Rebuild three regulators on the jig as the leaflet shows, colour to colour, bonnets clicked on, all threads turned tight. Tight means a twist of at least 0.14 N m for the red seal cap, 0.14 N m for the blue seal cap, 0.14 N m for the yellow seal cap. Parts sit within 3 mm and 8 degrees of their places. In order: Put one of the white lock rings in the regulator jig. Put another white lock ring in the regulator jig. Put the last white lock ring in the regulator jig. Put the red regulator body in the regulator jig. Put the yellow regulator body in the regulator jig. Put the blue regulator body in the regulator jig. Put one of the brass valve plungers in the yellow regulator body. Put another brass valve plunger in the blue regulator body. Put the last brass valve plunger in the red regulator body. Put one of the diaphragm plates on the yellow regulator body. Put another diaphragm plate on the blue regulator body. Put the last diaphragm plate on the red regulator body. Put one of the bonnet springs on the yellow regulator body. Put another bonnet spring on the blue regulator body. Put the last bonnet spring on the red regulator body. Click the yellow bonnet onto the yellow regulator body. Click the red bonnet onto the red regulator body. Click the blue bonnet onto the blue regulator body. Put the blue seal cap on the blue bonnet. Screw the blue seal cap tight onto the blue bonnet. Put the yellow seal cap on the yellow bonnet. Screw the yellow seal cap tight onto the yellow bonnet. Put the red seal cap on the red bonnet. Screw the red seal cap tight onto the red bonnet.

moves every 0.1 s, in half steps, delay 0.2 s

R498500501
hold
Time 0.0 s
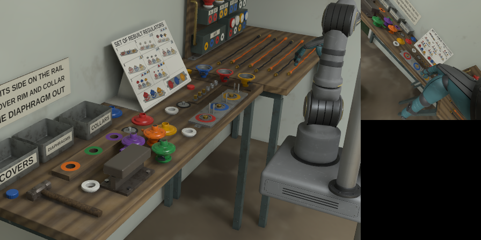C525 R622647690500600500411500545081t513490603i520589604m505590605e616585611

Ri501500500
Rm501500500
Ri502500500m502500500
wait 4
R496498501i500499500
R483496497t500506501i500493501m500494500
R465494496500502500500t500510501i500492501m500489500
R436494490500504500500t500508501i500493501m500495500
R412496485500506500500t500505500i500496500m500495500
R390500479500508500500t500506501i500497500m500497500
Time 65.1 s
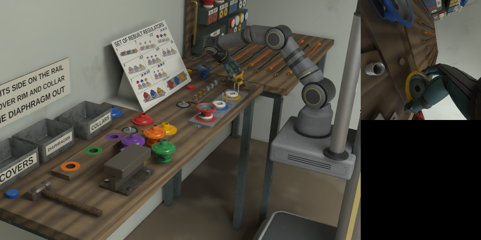C525 R572699796543589485542495591065t512500605i521580605m505575605e603632735

R515494497513500535500
R516496496513502535500t501518501i498489502
R516498496512500538500
R516498496512500538500
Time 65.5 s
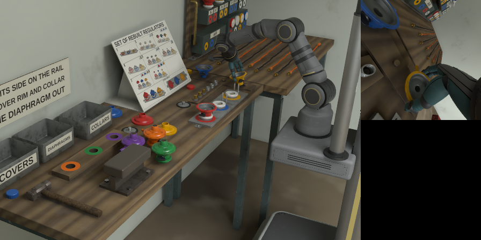C525 R574699796523597492542497591066t512500605i521580605m505575605e612624730

R515500497512500538500
R512496496509500530500
R506490498
R503478500
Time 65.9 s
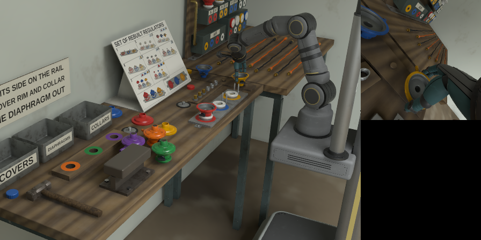C525 R576699795500600500543500590066t512499605i520581605m505575605e621619724

R500470500
R500466500
R500472500
R498480501
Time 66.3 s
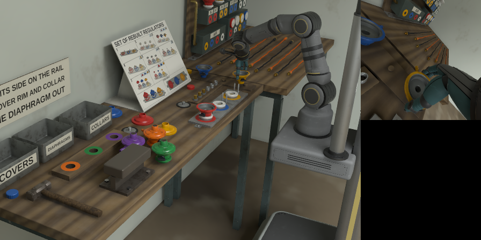C525 R576695795498600500543501590066t512499605i520581605m505575605e623618722

R500488503
R498492501
hold
R500498500
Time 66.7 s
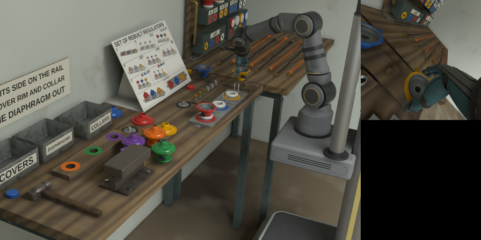C525 R576692795498600500543501590066t512499605i520581605m505575605e623618722

hold
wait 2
R500482497502504499500
R503466490503510498500
R505448469504520499500
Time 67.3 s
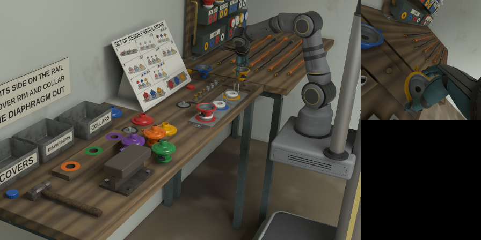C525 R576691795498600501544500590066t512499605i520581605m505575605e624617722

R506444447504528502500
R502452424504534505500
R495468415502538503500
R484484413502540503500
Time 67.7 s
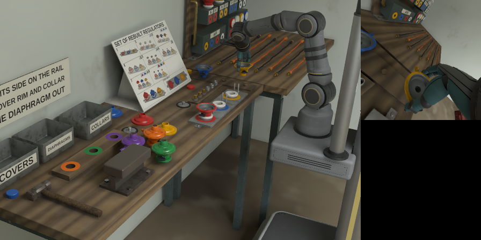C525 R577683787497600504556499583066t512499605i520581605m505575605e626616717

R472496414502540503500
R458506417502542506500
R447518423502540506500
R443532438502536506500
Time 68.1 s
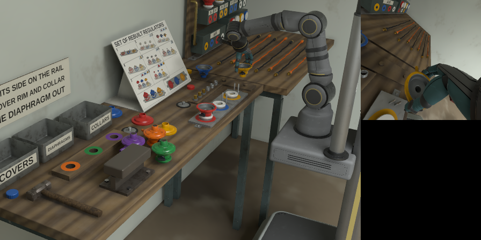C525 R572681772496600507574499567066t512499605i520581605m505575605e625616715

R449544453501530504500
R466544473502520503500
R482536486502510503500
R495520496502504503500
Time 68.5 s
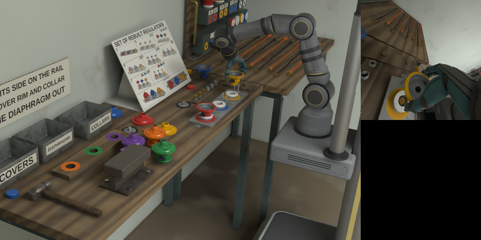C525 R563689762494599509586500550066t512499605i520581605m505575605e616619718

hold
R498502501
hold
hold
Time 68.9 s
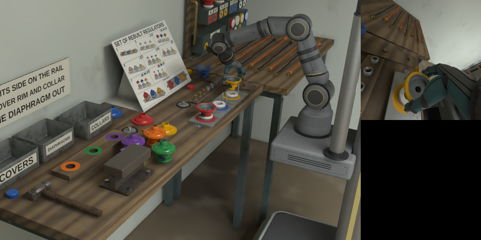C525 R562691762493599510587501549066t512499605i520581605m505575605e615620718

hold
R501510502
R503522500501500502500
R503532500
R501530502504498502500
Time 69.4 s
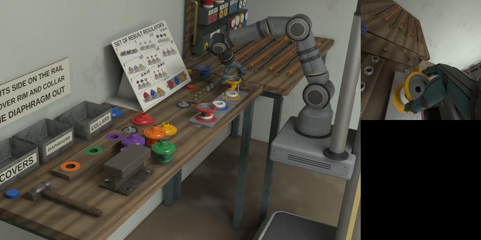C525 R563693762493599510587501549066t512499605i520581605m505575605e614620719

R501524502
R501518502t502518500i498487501m501496500
R501512502
R498508501
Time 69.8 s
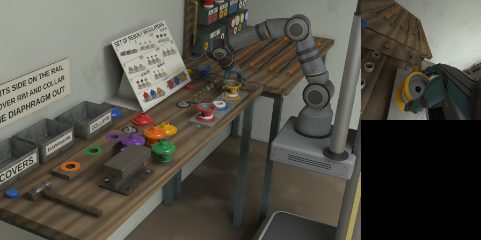C525 R563697762492599512586501550066t512499605i520581605m505575605e614620719

R498504501
hold
hold
hold
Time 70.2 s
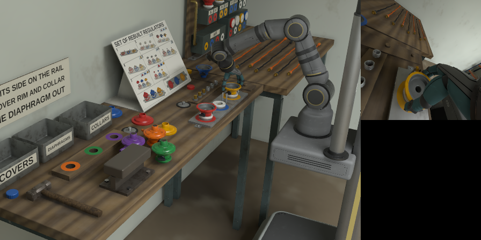C525 R563699762492599512587501550065t513500605i519581605m505575605e613621719

Rt500509501i499494501m500498500
R501498502t500501500i500500501m500500501
R501496502t500499500i500501500m500501500
Rt500499500i500501500m500502500
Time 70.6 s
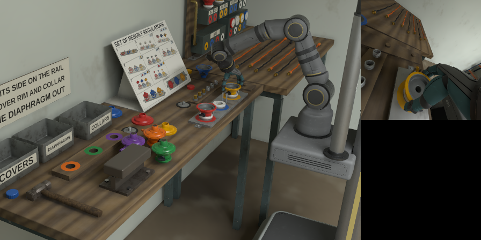C525 R563699762492599512587501550067t513499604i519582605m505575605e613621719

R502494499t500499500i500501500m500502499
R500492497t500498500i500502500m500503499
R500480497t500493499i500506499m500512500
R500466500t500491498m500515499
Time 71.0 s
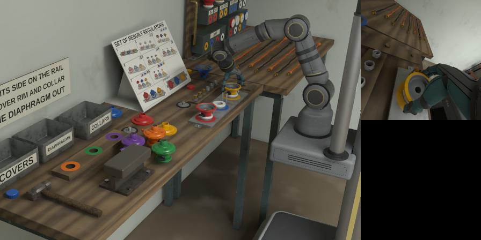C525 R563698762492599512587501550074t513495604i519585605m505579605e614620719

R497446507499492498500t500494499i501503499m500514499
R496436515499482496500t500498500i501500500m500505500
R488438528499470496500m500499500
R485452538501464494500m500496501
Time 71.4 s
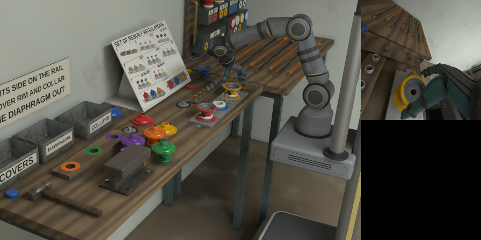C525 R562690763492599511584501554081t513488603i520589604m505594604e616619718

R480468547501458494500
R478482548500458493500t500501500
R478492548501456494500
R480498547501458494500
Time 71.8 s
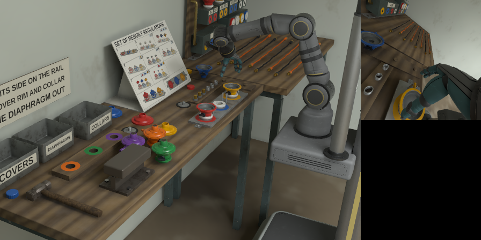C525 R559683770493599509569498572081t513489603i520589604m505590605e617619718

R481500546501456494500
R481500546499458496500
R482500543499456496500
R482500543499456496500
